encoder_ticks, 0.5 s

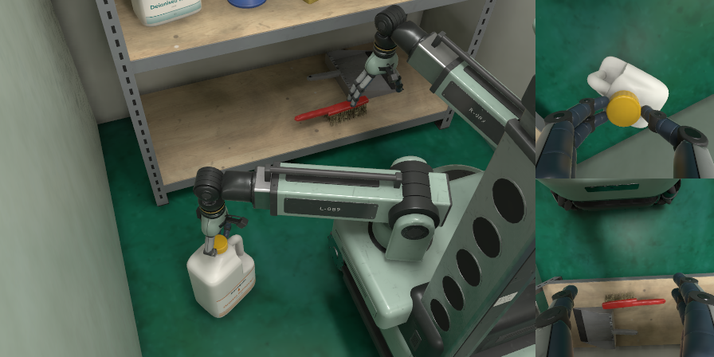R joints -24 105 69 0 -104 -66, 483 23 397, 0 0 -100, 0 100 0, 126, tips 0 -75 146, 12 74 147, -12 74 147. L joints 66 90 18 0 -90 -102, 232 570 273, 1 0 -100, -81 59 0, 41, tips 0 29 145, 12 -29 146, -12 -29 146. Torso joints 9. Camera -479 667 1424, 59 -19 -78, -32 -95 -1
1775,3237,69,2047,859,1298,126,0,-75,146,12,74,147,-12,74,147,2795,3070,18,2051,1029,892,41,0,29,145,12,-29,146,-12,-29,146,9

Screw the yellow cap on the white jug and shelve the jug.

1775,3237,69,2047,859,1297,126,0,-75,146,12,74,147,-12,74,147,2778,3103,41,2034,963,896,122,0,73,145,12,-70,147,-12,-70,147,9
